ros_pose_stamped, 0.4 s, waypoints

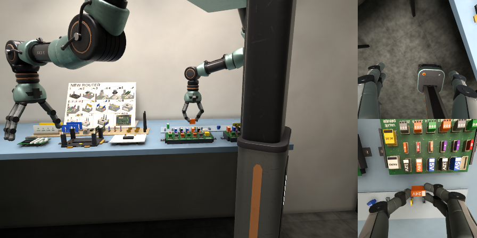R 304 -416 85, 0 0 -100, 83 55 0, 23, tips 0 -20 145, 12 21 146, -12 21 146. L 545 237 155, 0 0 -100, 0 -100 0, 126, tips 0 75 145, 12 -74 147, -12 -74 147. Base. Camera -186 606 334, 48 -85 -21, -87 -49 -1
right_pose: {position: {x: 0.3038, y: -0.4163, z: 0.0853}, orientation: {x: 0.473, y: 0.881, z: 0.000, w: 0.002}}
right_gripper: {position: 0.0234}
right_thumb: {thumb_x: 0.0000, thumb_y: -0.0199, thumb_z: 0.1454}
right_index: {index_x: 0.0115, index_y: 0.0208, index_z: 0.1462}
right_middle: {middle_x: -0.0115, middle_y: 0.0205, middle_z: 0.1462}
left_pose: {position: {x: 0.5451, y: 0.2373, z: 0.1554}, orientation: {x: -1.000, y: 0.000, z: 0.001, w: 0.001}}
left_gripper: {position: 0.1261}
left_thumb: {thumb_x: 0.0000, thumb_y: 0.0751, thumb_z: 0.1454}
left_index: {index_x: 0.0115, index_y: -0.0741, index_z: 0.1465}
left_middle: {middle_x: -0.0115, middle_y: -0.0741, middle_z: 0.1465}
base: {forward: 0.0000, left: 0.0000, turn_left: 0.000}

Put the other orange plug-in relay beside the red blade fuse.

right_pose: {position: {x: 0.3550, y: -0.3423, z: 0.0854}, orientation: {x: 0.037, y: 0.999, z: -0.003, w: 0.000}}
right_gripper: {position: 0.0087}
right_thumb: {thumb_x: 0.0000, thumb_y: -0.0169, thumb_z: 0.1442}
right_index: {index_x: 0.0115, index_y: 0.0187, index_z: 0.1455}
right_middle: {middle_x: -0.0115, middle_y: 0.0184, middle_z: 0.1456}
left_pose: {position: {x: 0.5450, y: 0.2374, z: 0.1553}, orientation: {x: -1.000, y: 0.000, z: 0.001, w: 0.001}}
base: {forward: 0.0000, left: 0.0001, turn_left: 0.000}
